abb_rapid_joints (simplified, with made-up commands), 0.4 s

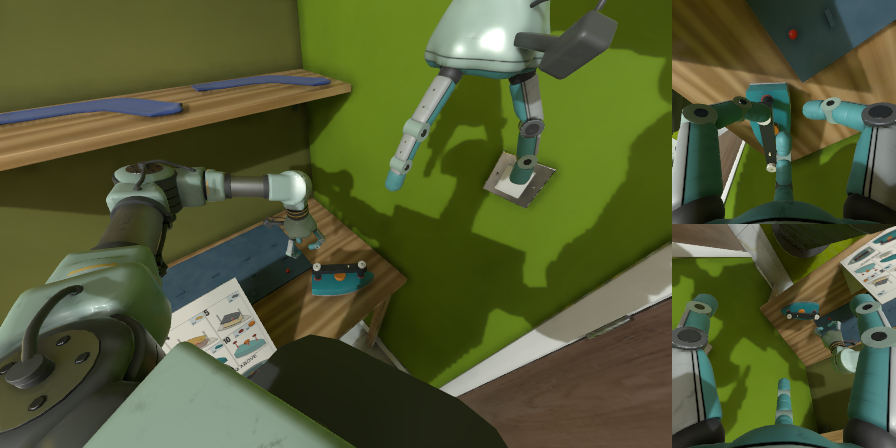R joints 160 -2 -132 84 -43 97 109, 383 25 586, 0 0 -100, 0 100 0, 142, tips 0 -82 147, 71 41 147, -71 41 147. L joints 81 56 -97 103 109 -92 -48, 472 324 162, 0 0 -100, 55 83 0, 35, tips 0 30 134, 21 -12 133, -20 -12 133. Torso joints 435. Base. Camera 100 37 719, 65 30 -70, 42 -91 0
T_ROB_R: MoveAbsJ [159.6,-2.1,-132.5,83.7,-43.2,97.0,108.8], v10, fine, tool0;
T_ROB_R: g_MoveTo 142.1;
T_ROB_R: Set_thumb [0.0,-81.8,146.7];
T_ROB_R: Set_index [70.7,40.8,146.7];
T_ROB_R: Set_middle [-70.7,40.8,146.7];
T_ROB_L: MoveAbsJ [81.1,56.2,-96.8,103.2,108.9,-92.0,-48.1], v10, fine, tool0;
T_ROB_L: g_MoveTo 35.4;
T_ROB_L: Set_thumb [0.0,30.2,134.1];
T_ROB_L: Set_index [20.8,-11.9,132.7];
T_ROB_L: Set_middle [-19.9,-11.6,132.6];
Set_torso [434.8];
Set_base [0.0,0.0,0.0];

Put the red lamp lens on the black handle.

T_ROB_R: MoveAbsJ [159.5,-2.1,-132.5,83.7,-43.3,97.1,108.8], v10, fine, tool0;
T_ROB_L: MoveAbsJ [78.2,63.4,-96.5,101.7,107.0,-88.7,-48.3], v200, fine, tool0;
T_ROB_L: g_MoveTo 27.1;
T_ROB_L: Set_thumb [0.0,22.1,132.6];
T_ROB_L: Set_index [18.0,-10.2,133.0];
T_ROB_L: Set_middle [-18.0,-10.8,132.9];
Set_base [0.0,0.1,0.0];
